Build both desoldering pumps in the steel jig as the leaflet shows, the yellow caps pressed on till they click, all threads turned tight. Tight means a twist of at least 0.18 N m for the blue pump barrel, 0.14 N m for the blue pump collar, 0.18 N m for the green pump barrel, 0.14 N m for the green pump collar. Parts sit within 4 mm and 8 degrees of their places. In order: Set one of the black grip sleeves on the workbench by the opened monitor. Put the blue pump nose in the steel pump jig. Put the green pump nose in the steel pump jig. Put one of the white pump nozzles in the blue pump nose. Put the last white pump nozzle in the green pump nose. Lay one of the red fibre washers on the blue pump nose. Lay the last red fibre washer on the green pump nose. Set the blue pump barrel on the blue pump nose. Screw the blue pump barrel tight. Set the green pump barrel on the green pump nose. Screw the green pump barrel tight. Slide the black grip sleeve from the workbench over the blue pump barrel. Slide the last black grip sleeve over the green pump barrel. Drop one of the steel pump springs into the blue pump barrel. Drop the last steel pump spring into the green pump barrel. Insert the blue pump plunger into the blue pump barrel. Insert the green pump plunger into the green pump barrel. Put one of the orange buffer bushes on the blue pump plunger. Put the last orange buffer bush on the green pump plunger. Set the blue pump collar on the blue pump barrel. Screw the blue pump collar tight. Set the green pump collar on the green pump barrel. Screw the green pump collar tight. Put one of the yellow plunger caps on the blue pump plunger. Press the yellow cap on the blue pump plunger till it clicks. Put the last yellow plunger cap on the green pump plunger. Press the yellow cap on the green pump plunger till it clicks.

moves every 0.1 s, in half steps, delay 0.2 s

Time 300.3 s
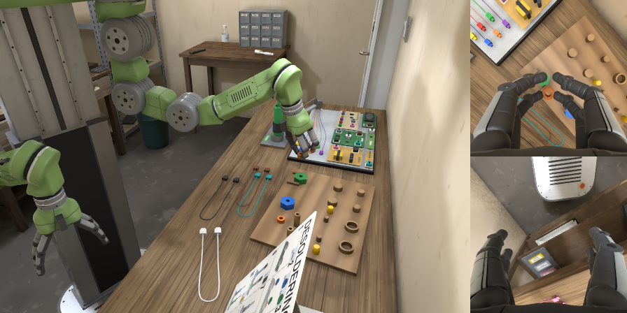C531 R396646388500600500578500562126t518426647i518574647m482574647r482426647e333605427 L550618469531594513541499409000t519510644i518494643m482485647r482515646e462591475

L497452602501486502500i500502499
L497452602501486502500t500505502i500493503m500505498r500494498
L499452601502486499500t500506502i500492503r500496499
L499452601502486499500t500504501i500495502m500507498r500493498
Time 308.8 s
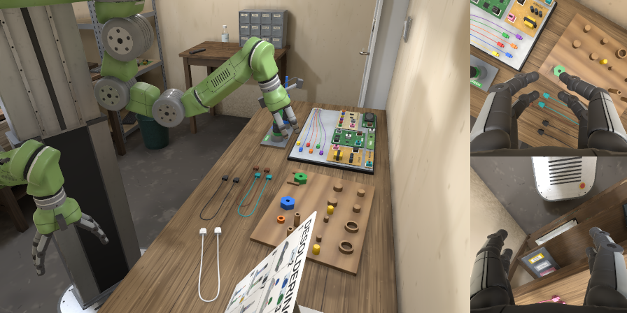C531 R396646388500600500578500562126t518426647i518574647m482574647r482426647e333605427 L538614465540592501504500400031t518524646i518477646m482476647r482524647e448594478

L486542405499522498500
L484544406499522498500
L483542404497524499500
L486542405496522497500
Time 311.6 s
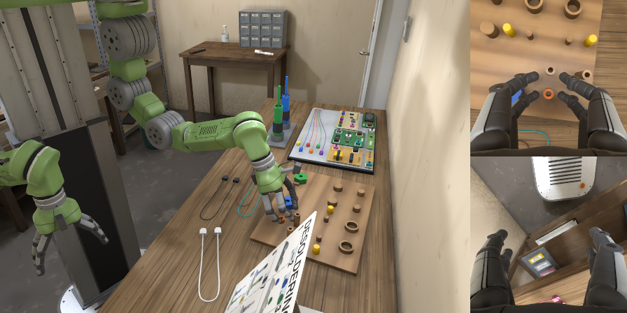C531 R396646388500600500578500562126t518426647i518574647m482574647r482426647e333605427 L531646416539591485464500407031t518524646i518477646m482476647r482524647e445606469

hold
Lt500498501i500502501m500503500r500497500
L498502501t500492501i500508501m500505500r500494500
Lt500490500i500510500
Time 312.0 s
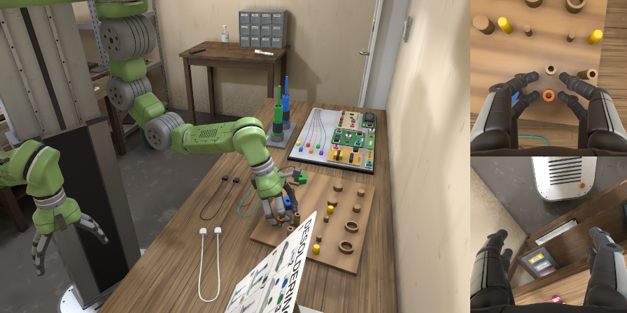C531 R396646388500600500578500562126t518426647i518574647m482574647r482426647e333605427 L531648416540590485464500407031t518524646i518477646m482477647r482524647e444607469

Lt500494500i500506500m500506500r500494500
Lt500496500i500504500m500506500r500494500
Lt500498500i500502500r500494500
Lt500497499i500504499m500503499r500496499
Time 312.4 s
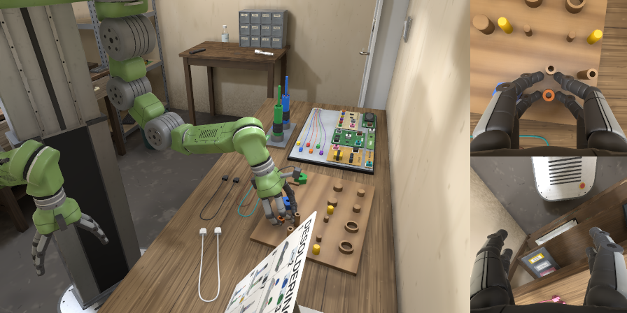C531 R396646388500600500578500562126t518426647i518574647m482574647r482426647e333605427 L531648416540590485464500407013t518514647i518485647m482483647r482517647e444607469

Lt500499500i500501500m500504500
Lm500505499r500496499
L498494501t500501500i500499500
L498486501m500506499r500496499
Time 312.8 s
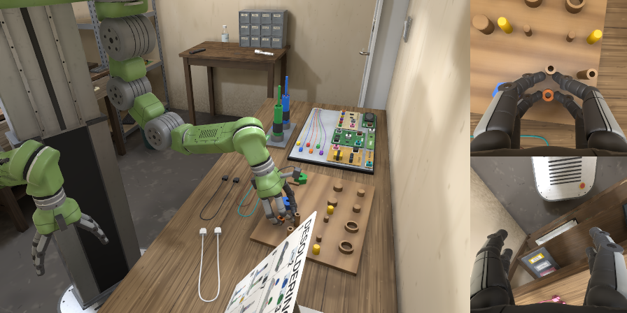C531 R396646388500600500578500562126t518426647i518574647m482574647r482426647e333605427 L531648416540591485464500407010t518513647i518487647m482484647r482516647e444607469

L500476500r500495499
L498474501m500506499r500494499
L498482501m500506498
Lm500507498r500493498
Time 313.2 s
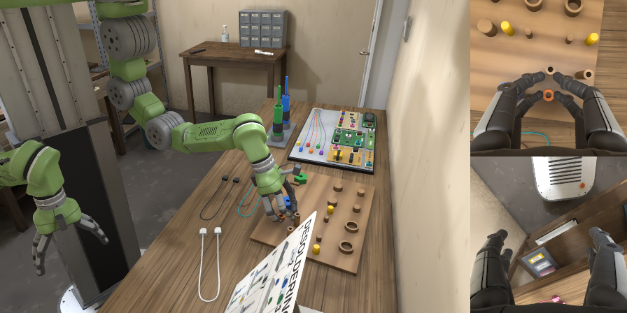C531 R396646388500600500578500562126t518426647i518574647m482574647r482426647e333605427 L531644416540590484464500407011t518514647i518487647m482484648r482516648e445606469

hold
Lr500492497
L499494503m500508497
L498474505r500491497
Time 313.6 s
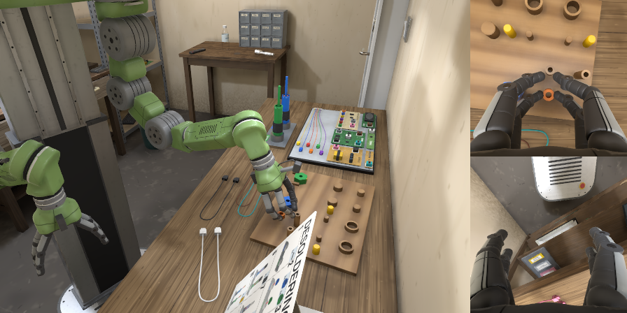C531 R396646388500600500578500562126t518426647i518574647m482574647r482426647e333605427 L531643416540591485464500407011t518514647i518486647m482484648r482516648e445605468

L500452512500498500500m500509497r500491497
Re500498500 L502438533500492500500r500491496e507494501
L505432559500486500500m500509496r500490496
L509440582500482500500m500510496
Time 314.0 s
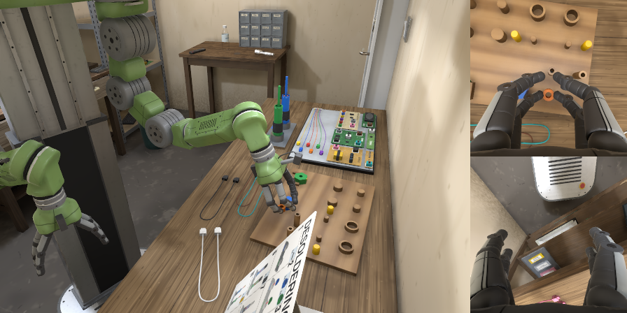C531 R396646388500600500578500562126t518426647i518574647m482574647r482426647e333605427 L531635419540590485467500406011t518514647i518486647m482485648r482516647e446604469

L512450596500478500500r500490496
L512456603500476500500
L512458603501474502500m500511496r500489496
L513456605503474501500
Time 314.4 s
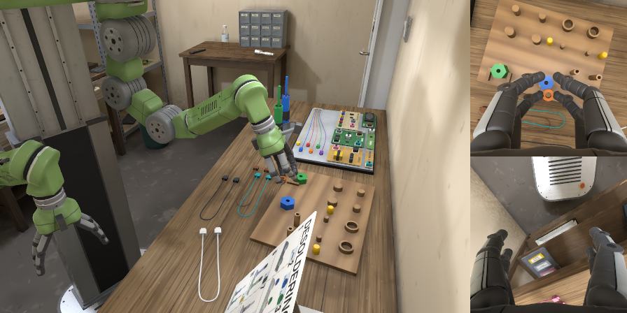C531 R396646388500600500578500562126t518426647i518574647m482574647r482426647e333605427 L534623438542590491481499402011t518514647i518486647m482485647r482515647e445602473

L513456605503476501500r500488496
L512458603500476500500m500512496
L512458603500474500500m500512495r500488495
L512456603503474501500r500487495
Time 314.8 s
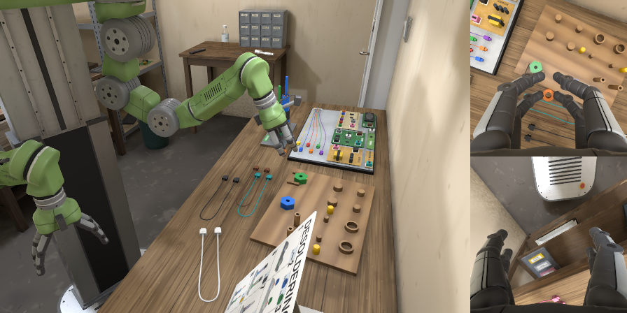C531 R396646388500600500578500562126t518426647i518574647m482574647r482426647e333605427 L537613463543590499501498400011t518514647i518486647m482485647r482515647e446598477

L512456603503476501500m500513495
L514458602502476499500
L514456602502476499500
L511456602500476500500m500514495r500486495
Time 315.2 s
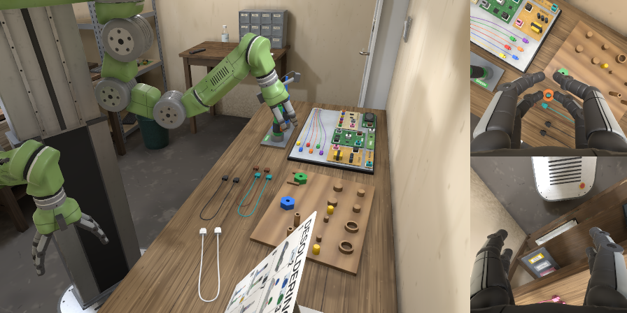C531 R396646388500600500578500562126t518426647i518574647m482574647r482426647e333605427 L540605483542590506517499401011t518514647i518486647m482485647r482515647e450593481

L511456602500476500500
L513456601502476499500
L513456601502476499500m500515494r500485494
L511456602502476499500
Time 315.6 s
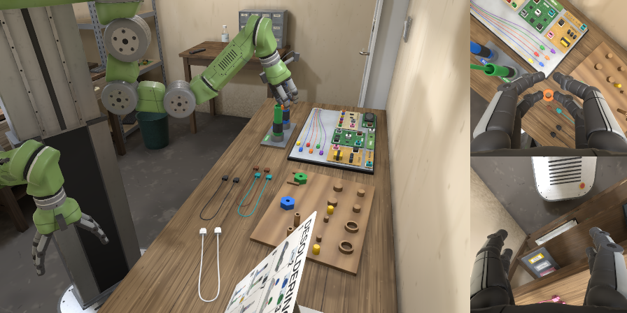C531 R396646388500600500578500562126t518426647i518574647m482574647r482426647e333605427 L542596505541590513534499406011t518514647i518486647m482485647r482515647e457586487

L511456602502476499500
L511458602502476499500m500516494r500484494
L513464601502476499500
L509480591502478499500
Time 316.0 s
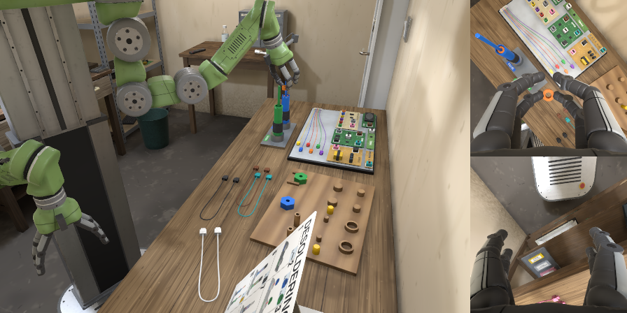C531 R396646388500600500578500562126t518426647i518574647m482574647r482426647e333605427 L545587528537590520550499414011t518514647i518486647m482485647r482515647e465578496

L508498576502482499500
L505516550501488497500m500517494r500483494
L502526524501494497500
L498520505m500517493r500483493
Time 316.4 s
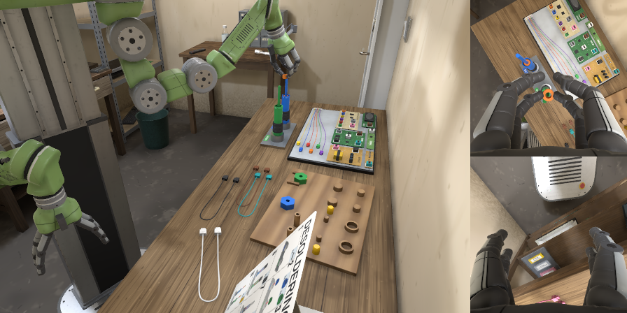C531 R396646389500600500578500562126t518426647i518574647m482574647r482426647e333605427 L548587545535590525562498421011t518514647i518486647m482485647r482515647e470575503

Lr500482493
Lm500518493
hold
Lm500518492r500482492
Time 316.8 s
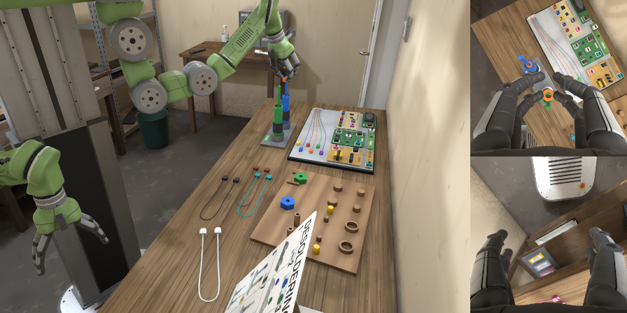C531 R396646388500600500578500562126t518426647i518574647m482574647r482426647e333605427 L548589545535590526562498422011t518514647i518486647m482485647r482515647e469577503

Lr500481492
Lm500519492
L496498497
hold
Lr500480491
hold
Lm500520491
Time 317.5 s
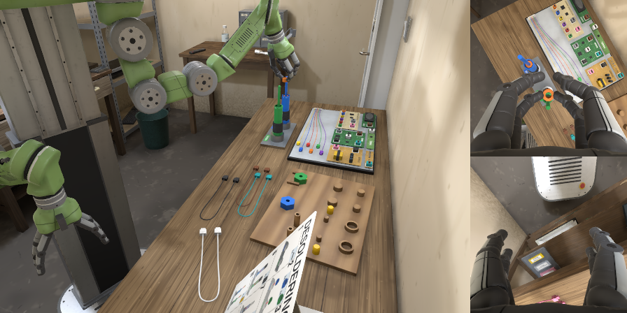C531 R396646388500600500578500562126t518426647i518574647m482574647r482426647e333605427 L547589545535590526562498422011t518514647i518486647m482485647r482515647e469577503

L493498495
L483498486r500479491
L476500481
L472500479m500521491r500479490
L476504481
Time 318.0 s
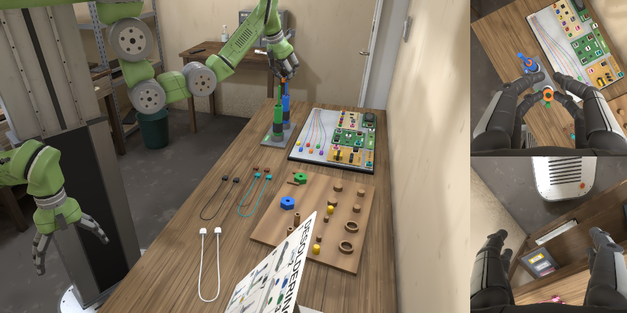C531 R396646388500600500578500562126t518426647i518574647m482574647r482426647e333605427 L546589543535590526562498422011t518514647i518486647m482485647r482515647e467578501

L485506490
L494508497m500521490r500479490
Lr500478490
Lm500522490
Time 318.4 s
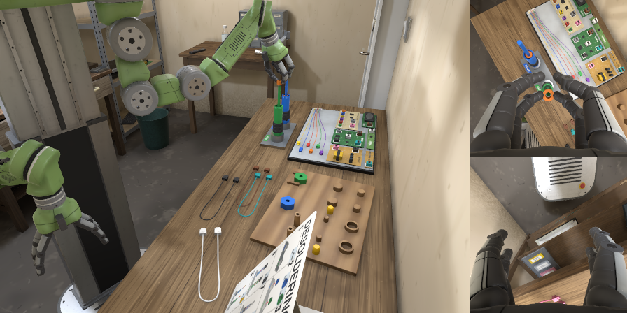C531 R396646388500600500578500562126t518426647i518574647m482574647r482426647e333605427 L542590540535590526562498422011t518514647i518486647m482485647r482515647e464580499

hold
hold
L497502499
L497510499m500523489r500478489
L497518499500498500500r500477489
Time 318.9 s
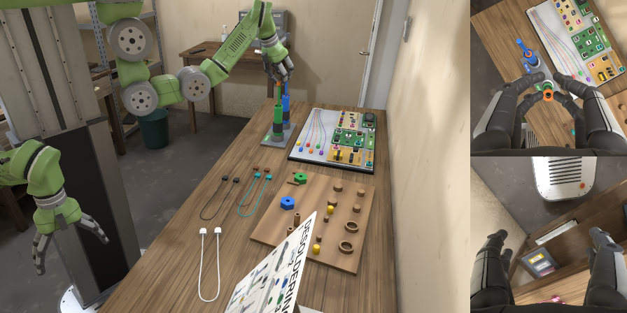C531 R396646388500600500578500562126t518426647i518574647m482574647r482426647e333605427 L542591540535590526562498422011t518514647i518486647m482485647r482515647e464581499

L497526499
L497538499
L497550499
L497556499m500524489
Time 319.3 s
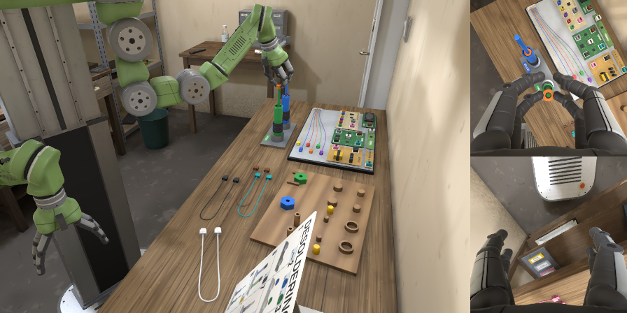C531 R396646388500600500578500562126t518426647i518574647m482574647r482426647e333605427 L542596540534590526563499422011t518514647i518486647m482485647r482515647e462585499

L499552498
L497540499r500476489
L497524499m500524488
L497512499m500525488
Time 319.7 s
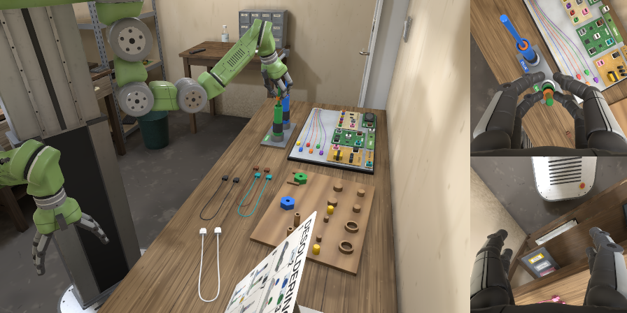C531 R396646388500600500578500562126t518426647i518574647m482574647r482426647e333605427 L542607540534590526563499422011t518514647i518486647m482485647r482515647e460591497

L497510499r500476488
hold
hold
Lr500475488
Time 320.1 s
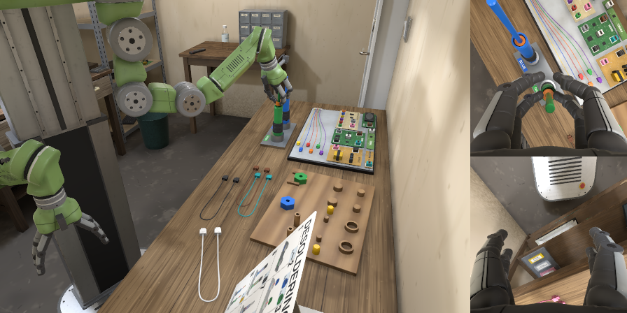C531 R396646388500600500578500562126t518426647i518574647m482574647r482426647e333605427 L542611540534590526563499422011t518514647i518486647m482485647r482515647e459593497

hold
Lt500503500i500497500m500523488r500478489
Lt500508500i500491500m500516490r500484490
Lt500509500i500490500m500513490r500488491
Lm500511492r500489492
Lt500503500m500510493r500490493
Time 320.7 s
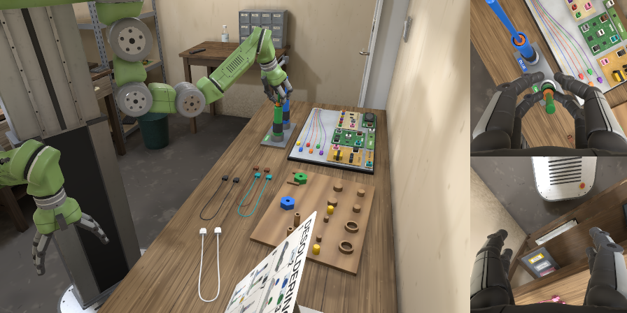C531 R396646388500600500578500562126t518426647i518574647m482574647r482426647e333605427 L542611540534590526563499422021t518519647i518482647m482485645r482515646e459593497

Lm500508495r500491495
Lm500507497r500493497
Lm500505499r500494498
Lm500504500r500496499
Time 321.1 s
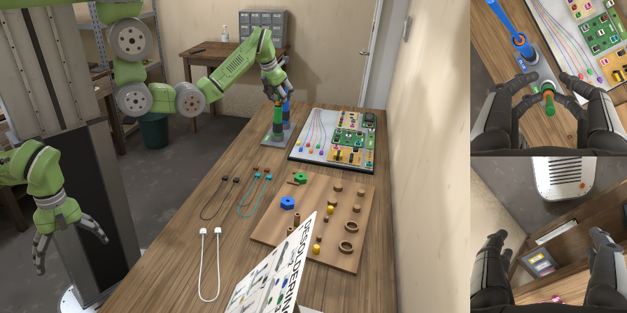C531 R396646388500600500578500562126t518426647i518574647m482574647r482426647e333605427 L542611540534590526563499422031t518523647i518476647m482485642r482516643e459593497

Lm500503500r500497500
Lm500502501r500499501
Lm500500501r500500501
Lm500499501r500501501
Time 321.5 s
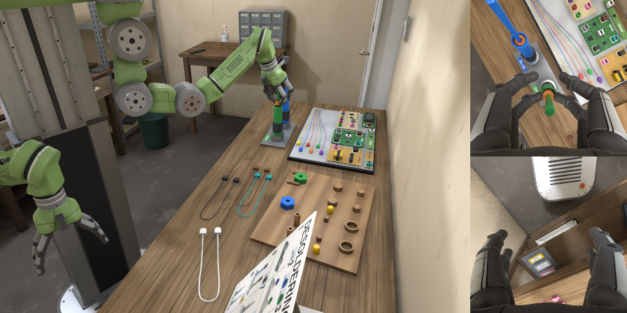C531 R396646388500600500578500562126t518426647i518574647m482574647r482426647e333605427 L542611540534590526563499422031t518524647i518476647m482484644r482516644e459593497

Lm500498501r500502501
Lm500496501r500503501
Lm500495502r500505502
Lm500495501r500505501
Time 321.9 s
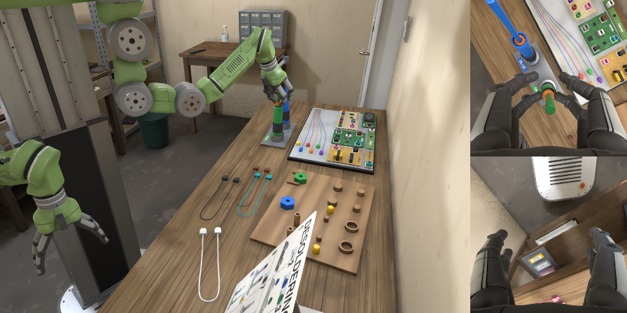C531 R396646388500600500578500562126t518426647i518574647m482574647r482426647e333605427 L542611540534590526563499422031t518524647i518476647m482482645r482518645e459593497

Lm500496501r500504501
hold
L499496498t500502500i500498500m500497500r500503500
L499476498t500508500i500493500m500492500r500508500
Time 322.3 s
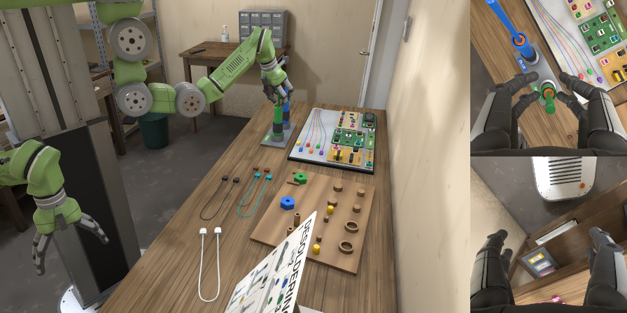C531 R396646388500600500578500562126t518426647i518574647m482574647r482426647e333605427 L542611540534590526563499422031t518524647i518476647m482477647r482523646e459593497

L497452499t500509500i500491500m500491500r500509500
L497426499i500493500
L497408499
L497418486501502502500
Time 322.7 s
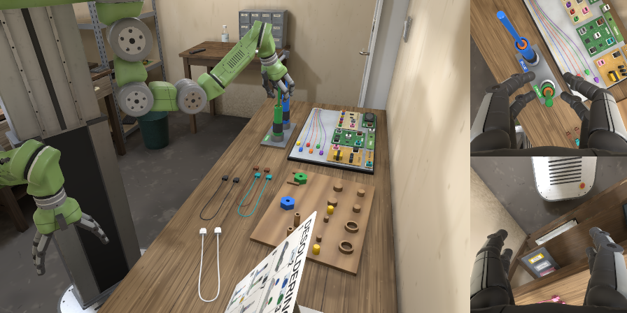C531 R396646388500600500578500562126t518426647i518574647m482574647r482426647e333605427 L542599540535590526563498422048t518532647i518468647m482468647r482532647e461588498

L496444468499504503500
L496478440497508504500
L496506415497510504500
L496528402497512504500
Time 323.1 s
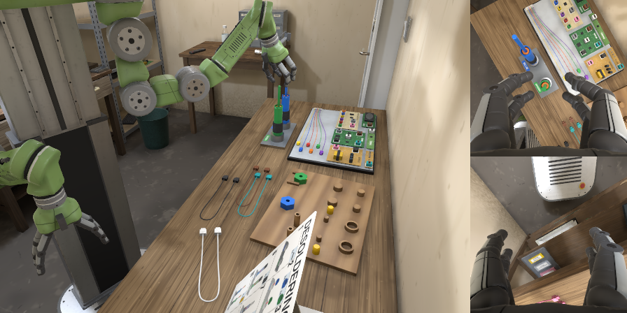C531 R396646389500600500578500562126t518426647i518574647m482574647r482426647e333605427 L541590531534591524559499420049t518533647i518467647m482467647r482533647e463580496

L494540398497512504500
L495546400498512505500
L495550400497512506500
L496550399496512505500
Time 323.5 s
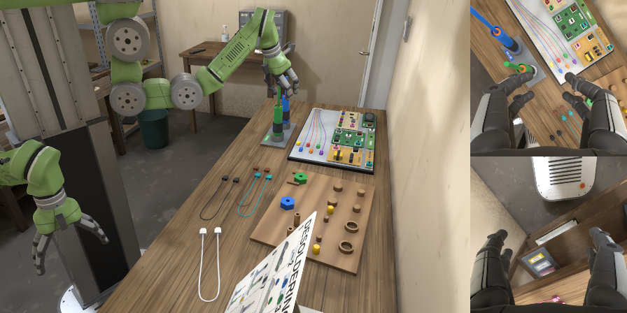C531 R396646388500600500578500562126t518426647i518574647m482574647r482426647e333605427 L541598512533592521553500415049t518533647i518467647m482467647r482533647e458585488

L496550399497512504500
L496548402497512504500
L495550400497512506500
L495550400497512506500
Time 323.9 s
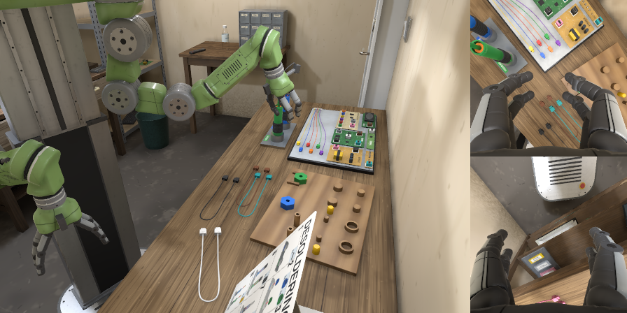C531 R396646388500600500578500562126t518426647i518574647m482574647r482426647e333605427 L540609490532593517545501411049t518533647i518467647m482467647r482533647e455590481

L495548400497512504500
L496548399497512504500
L496548402496512505500
L496548402496514505500
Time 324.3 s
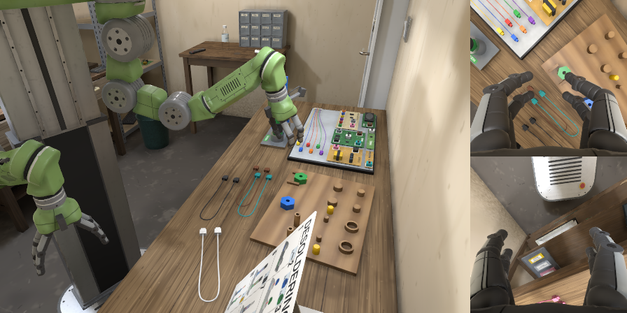C531 R396646388500600500578500562126t518426647i518574647m482574647r482426647e333605427 L539620468529595513538502407049t518533647i518467647m482467647r482533647e454595475

L496548402497514504500
L496546402496512505500
L495544409496510505500
L496534427497510502500
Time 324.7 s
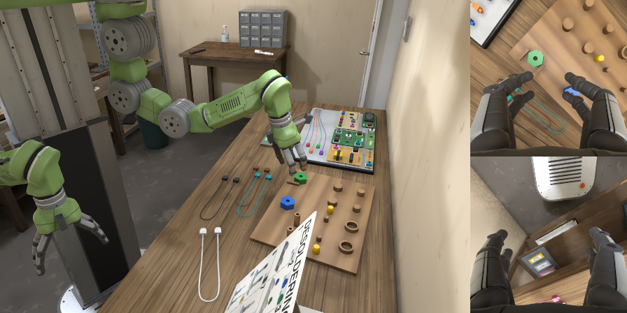C531 R396646388500600500578500562126t518426647i518574647m482574647r482426647e333605427 L539631446526596509529501404050t518533647i518467647m482467647r482533647e456598469

L497524449
L497512474497504499500
hold
hold
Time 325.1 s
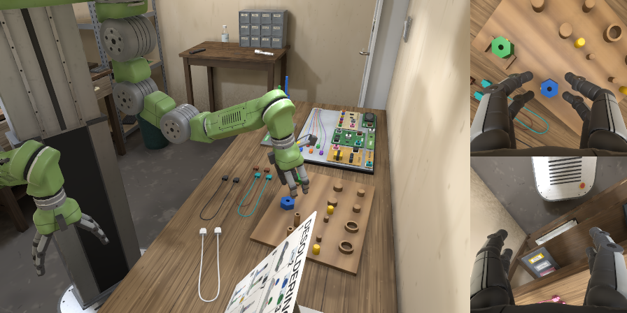C531 R396646388500600500578500562126t518426647i518574647m482574647r482426647e333605427 L538637434525597507524501403050t518533647i518467647m482467647r482533647e458599465

hold
hold
hold
hold
L499498503
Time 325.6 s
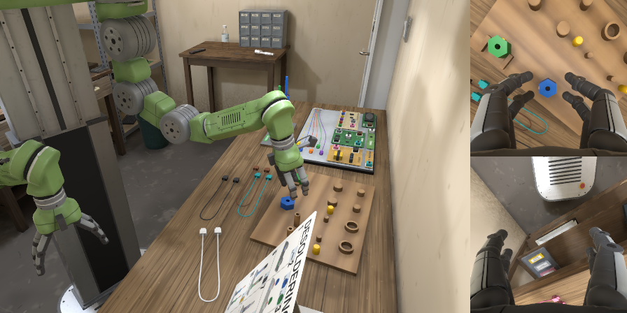C531 R396646388500600500578500562126t518426647i518574647m482574647r482426647e333605427 L538637434525597506524500403050t518533647i518467647m482467647r482533647e458599465

hold
hold
hold
L498514501
L498532501
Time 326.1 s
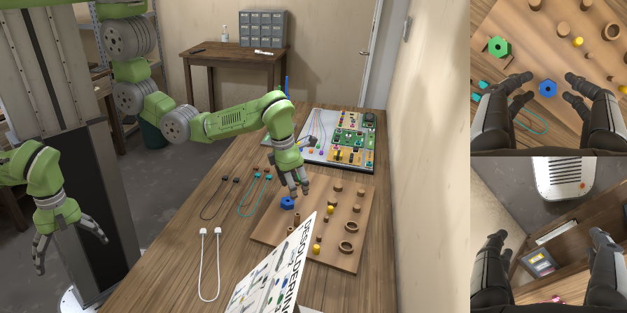C531 R396646388500600500578500562126t518426647i518574647m482574647r482426647e333605427 L538637434525597506524500403050t518533647i518467647m482467647r482533647e458599465

L497542502
L497542502
L498532501500500500500
L498518501
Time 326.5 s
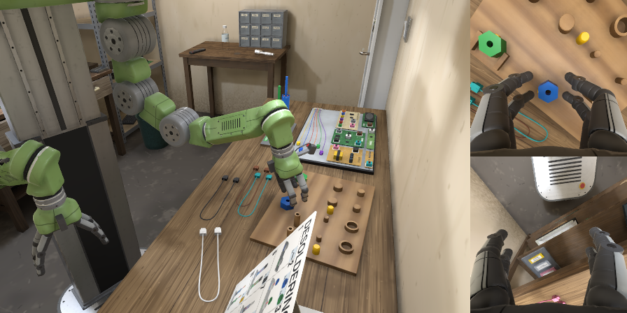C531 R396646388500600500578500562126t518426647i518574647m482574647r482426647e333605427 L538645434525597506524500403050t518533647i518467647m482467647r482533647e456603466

L498508501
hold
hold
hold
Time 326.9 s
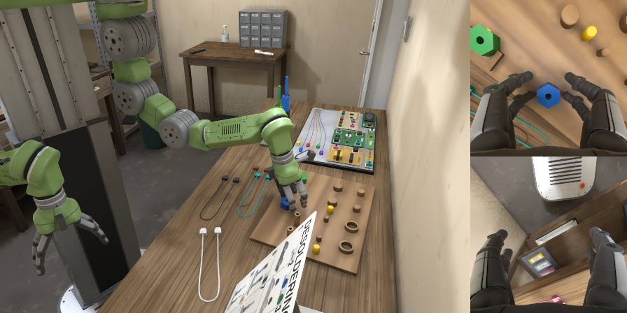C531 R396646388500600500578500562126t518426647i518574647m482574647r482426647e333605427 L538648435525597506524500403049t518533647i518467647m482467647r482533647e456604466

Lt500494500i500506500m500506500r500495500
Lt500492500i500507500m500507500r500493500
Lt500495499i500507499m500507499r500493499
Lt500498500i500502500m500502500r500499500
Lt500496500i500504500m500504500r500495500
Lt500495499i500506499m500507499r500494499
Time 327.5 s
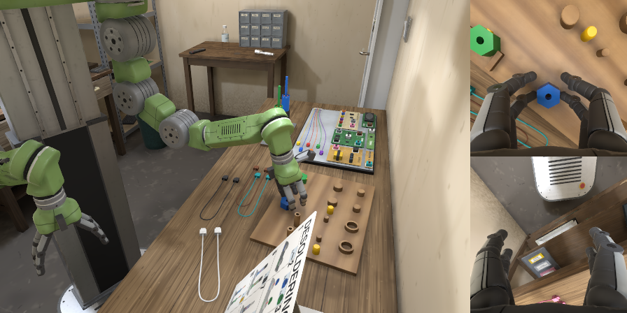C531 R396646388500600500578500562126t518426647i518574647m482574647r482426647e333605427 L538648435525597506524500403036t518526646i518474646m482473646r482527646e456604466

Lt500491497i500514496m500514496r500486496
Lt500488496i500518493m500520493r500480493
Lt500491497i500514495
Li500507498r500481494
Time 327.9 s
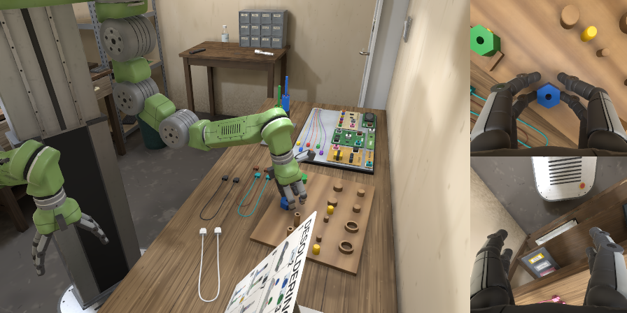C531 R396646388500600500578500562126t518426647i518574647m482574647r482426647e333605427 L538648435525597506524500403015t518517644i518486643m482475646r482525646e456604466

L498490501t500509504i500486506m500502501r500497501
L498474501m500503501
L500454512500498500500r500496500
L500434530500496500500i500495501m500505500r500494500
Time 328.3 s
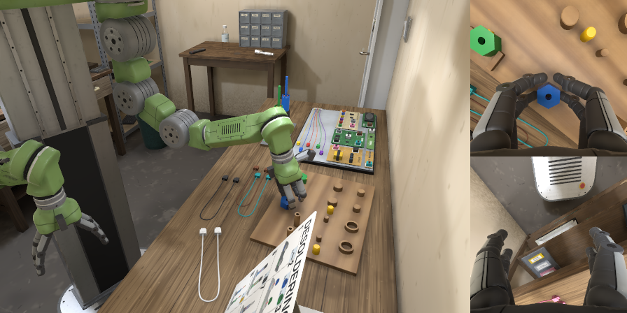C531 R396646388500600500578500562126t518426647i518574647m482574647r482426647e333605427 L538646435525597506524500403021t518519646i518482646m482474647r482526647e456603466

L502428554500492500500t500501500m500506499r500494499
L504434578500490500500r500493499
L504440594500488500500m500507498
L505444600501486502500m500508498r500492498
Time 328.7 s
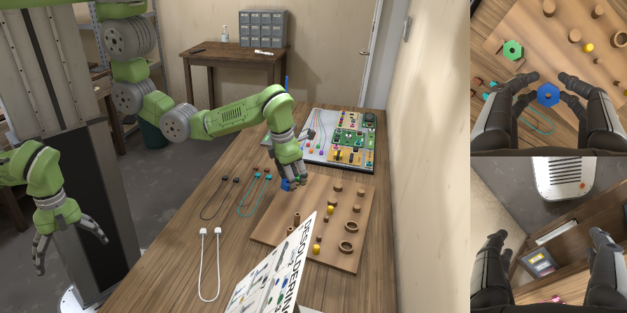C531 R396646388500600500578500562126t518426647i518574647m482574647r482426647e333605427 L539630448525596507529500404028t518522647i518478647m482474648r482525648e457598469

L507444599501486502500m500508497
L507444599501486502500m500509497r500491497
L505446600503486501500
L505444600502486499500m500510497r500490497
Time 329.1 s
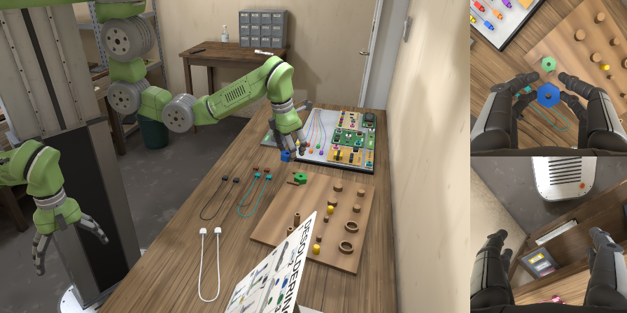C531 R396646388500600500578500562126t518426647i518574647m482574647r482426647e333605427 L541620466524597509538499407029t518522647i518478647m482475647r482525648e458593475

L504444598502486499500
L505444600501486502500m500511497r500489497
L507444599501486502500
L506444597502486499500m500512497
